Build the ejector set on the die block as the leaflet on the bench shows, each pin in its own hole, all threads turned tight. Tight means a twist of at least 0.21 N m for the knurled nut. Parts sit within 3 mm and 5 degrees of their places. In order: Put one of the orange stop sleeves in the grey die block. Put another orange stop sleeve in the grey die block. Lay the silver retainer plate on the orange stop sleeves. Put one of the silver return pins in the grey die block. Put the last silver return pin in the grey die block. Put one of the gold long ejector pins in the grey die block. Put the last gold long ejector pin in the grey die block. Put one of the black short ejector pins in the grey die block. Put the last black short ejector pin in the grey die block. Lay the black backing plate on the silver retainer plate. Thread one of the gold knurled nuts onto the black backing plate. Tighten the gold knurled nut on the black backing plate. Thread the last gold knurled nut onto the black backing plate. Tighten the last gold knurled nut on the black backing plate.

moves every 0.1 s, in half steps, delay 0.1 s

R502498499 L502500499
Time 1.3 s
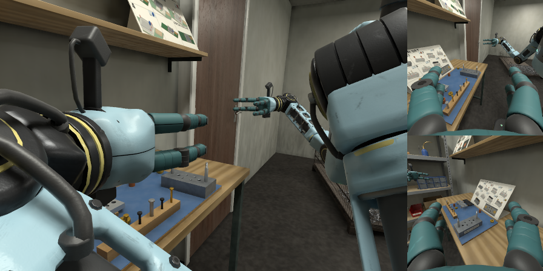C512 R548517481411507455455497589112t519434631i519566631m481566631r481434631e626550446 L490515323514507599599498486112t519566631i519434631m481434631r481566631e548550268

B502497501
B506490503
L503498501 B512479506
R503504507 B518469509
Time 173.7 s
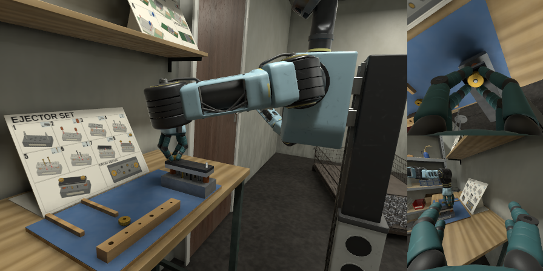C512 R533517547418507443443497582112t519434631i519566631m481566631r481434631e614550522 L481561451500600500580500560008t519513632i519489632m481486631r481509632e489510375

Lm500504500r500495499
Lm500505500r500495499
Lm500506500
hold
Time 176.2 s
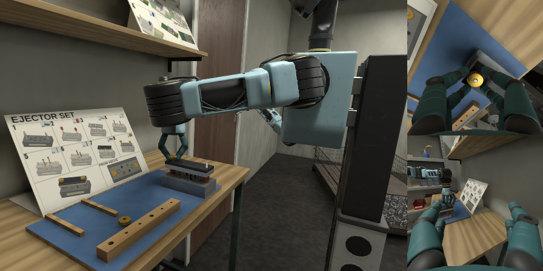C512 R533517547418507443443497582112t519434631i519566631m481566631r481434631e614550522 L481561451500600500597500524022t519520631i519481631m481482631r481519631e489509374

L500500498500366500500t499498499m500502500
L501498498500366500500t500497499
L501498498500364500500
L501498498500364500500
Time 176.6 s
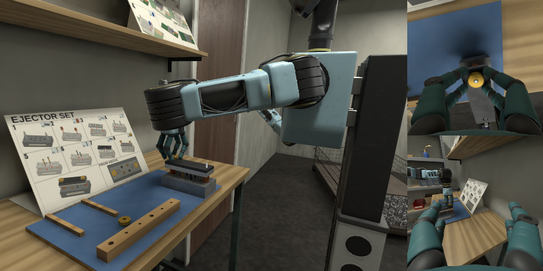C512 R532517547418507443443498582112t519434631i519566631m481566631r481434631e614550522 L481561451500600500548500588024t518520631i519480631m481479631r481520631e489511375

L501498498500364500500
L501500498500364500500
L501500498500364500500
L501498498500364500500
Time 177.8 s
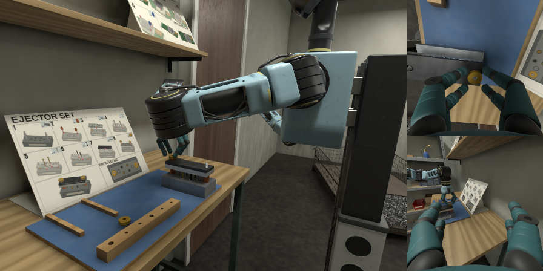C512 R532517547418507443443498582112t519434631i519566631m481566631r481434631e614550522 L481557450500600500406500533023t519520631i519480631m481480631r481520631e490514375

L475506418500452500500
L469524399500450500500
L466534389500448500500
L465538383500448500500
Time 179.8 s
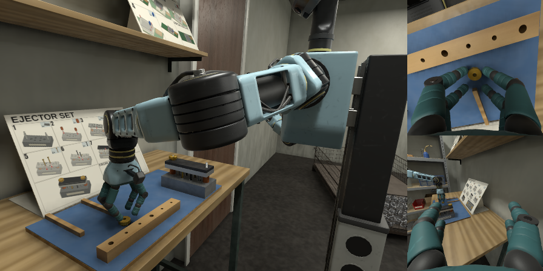C512 R532517547418507443443497582112t519434631i519566631m481566631r481434631e614550522 L460578384500600500429500430023t519520631i519480631m481480631r481520631e509507328

hold
hold
L502498501
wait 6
L502504500
L502512500
L502522500
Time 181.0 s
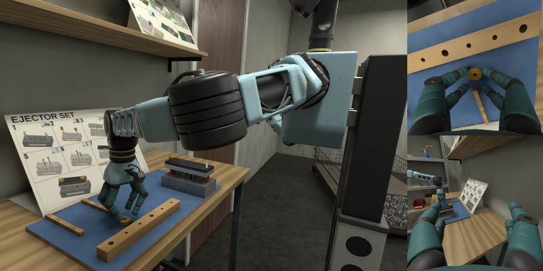C512 R532517547418507443443497582112t519434631i519566631m481566631r481434631e614550522 L460578385500600500429500430023t519520631i519480631m481480631r481520631e509508328

L502530500t500496500i500504500m500505500r500496500
L502528500
L504522499t500496500i500504500m500505500r500496500
L504514499t500496500i500504500m500505500r500496500
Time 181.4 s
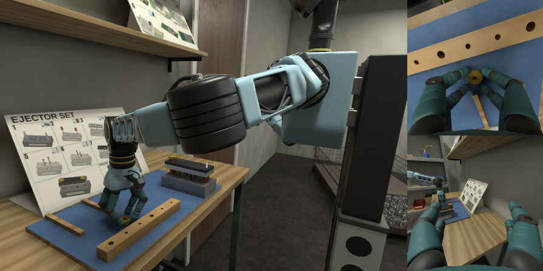C512 R532517547418507443443497582112t519434631i519566631m481566631r481434631e614550522 L460583385500600500429500430017t519516631i519483631m481484631r481517631e509509329

L502506500t500496500i500504500m500505500r500496500
Lt500496500i500504500m500505500r500496500
Lt500496500i500504500m500505500r500496500
Lt500501500i500504500m500501500r500496500
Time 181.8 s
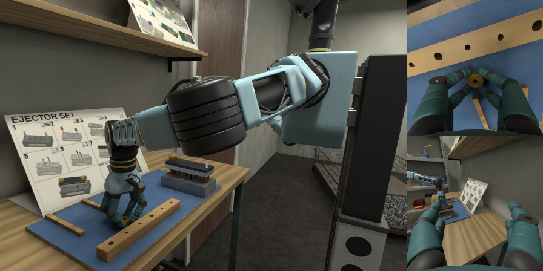C512 R532517547418507443443497582112t519434631i519566631m481566631r481434631e614550522 L460584385500600500429500430009t519512631i519487631m481488631r481513631e509509329

Li500502500r500501500
Lt500497498i500504498m500506497r500496498
Lt500492497i500508496m500511495r500491496
L502498500
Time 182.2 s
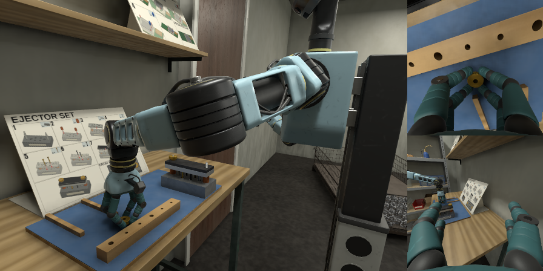C512 R532517547418507443443497582112t519434631i519566631m481566631r481434631e614550522 L460584385500600500429500430007t519513631i519489631m481489631r481512631e509509329

L504488501m500509496
L507476504
L521460517i500507498
L537448534
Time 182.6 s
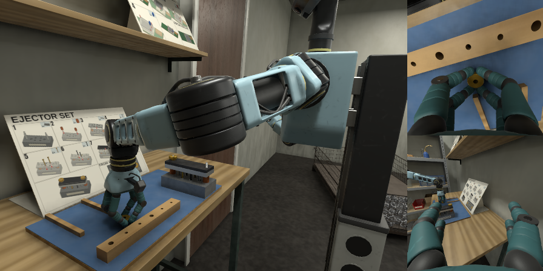C512 R532517547418507443443497582112t519434631i519566631m481566631r481434631e614550522 L460583385500600500429500430002t519509630i519491630m481492630r481509630e509509329

L559442555
L578442573
L590444587
L597446593e474508529
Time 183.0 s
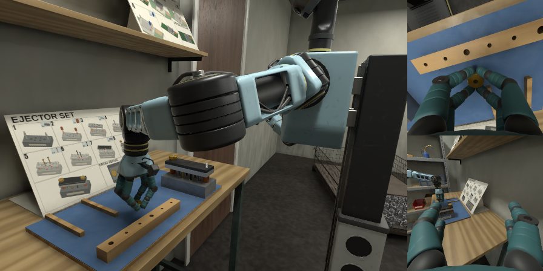C512 R532517547418507443443497582112t519434631i519566631m481566631r481434631e614550522 L468574392500600500429500430001t519509630i519492630m481492630r481509630e509508329

L600448597e467516541
L600448597
L602448596
L602448596
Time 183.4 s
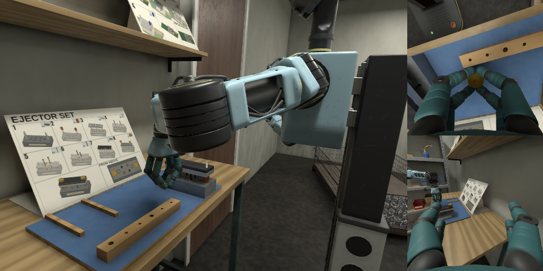C512 R532517547418507443443497582112t519434631i519566631m481566631r481434631e614550522 L485565409499600500429499429001t519509630i519492630m481492630r481509630e503511337

L602448596
L600450595
L595456590e458520612
L584468580e464504604
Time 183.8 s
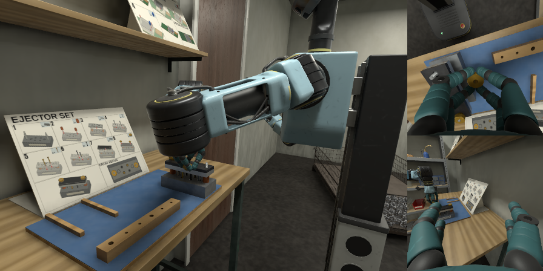C512 R532517547418507443443497582112t519434631i519566631m481566631r481434631e614550522 L501557425500600500429500430001t519509630i519492630m481492630r481509630e495516352

L565486562e475498581
L545504540e487500555
L526512520
L512512507
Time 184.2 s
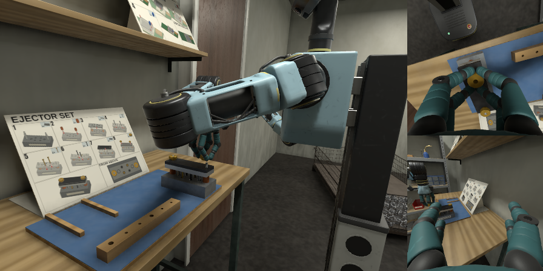C512 R532517547418507443443498582112t519434631i519566631m481566631r481434631e614550522 L510555435500600499429499430001t519509630i519492630m481492630r481509630e492516362

hold
hold
hold
hold
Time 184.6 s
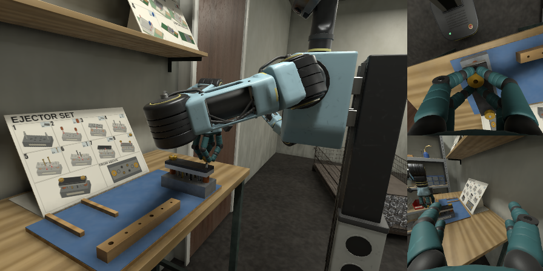C512 R532517547418507443443498582112t519434631i519566631m481566631r481434631e614550522 L512556436500600500429500430001t519509630i519492630m481493630r481509630e492516364

hold
hold
hold
L501500496
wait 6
L501500498
L501502498
L501506498
L501508498
